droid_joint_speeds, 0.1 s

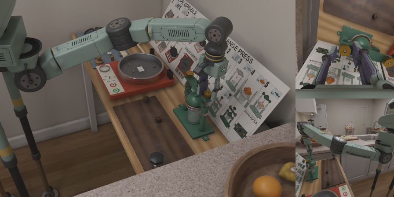R joints -14 107 84 50 81 106 108, 859 -137 210, 0 0 -100, -55 84 0, 41. Torso joints 609. Base. Camera 529 -994 947, 10 75 -65, 99 -12 1

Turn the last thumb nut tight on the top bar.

[0.00, 0.03, 0.08, 0.00, -0.07, -0.03, -1.91, 0.66, 0.000, 0.000, 0.000, 0.00]
